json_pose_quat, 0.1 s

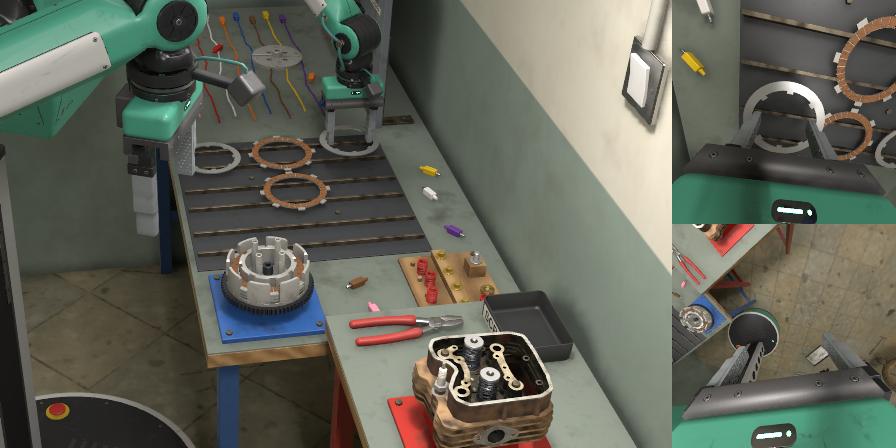R 394 -422 503, 0 0 -100, 0 -100 0, 110. L 434 512 63, 1 -1 -100, -91 -41 0, 66. Base. Camera 728 -1354 1138, -14 82 -56, 98 20 5
{"right": {"position": [0.394, -0.422, 0.503], "rotation": [0.000, 1.000, 0.000, -0.001], "gripper": 0.110}, "left": {"position": [0.434, 0.512, 0.063], "rotation": [0.001, 0.839, -0.545, 0.004], "gripper": 0.066}, "base": [0.000, 0.000, 0.000]}

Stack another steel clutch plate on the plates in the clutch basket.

{"right": {"position": [0.394, -0.423, 0.503]}, "left": {"position": [0.430, 0.459, 0.080], "rotation": [0.002, 0.838, -0.545, 0.003], "gripper": 0.069}}
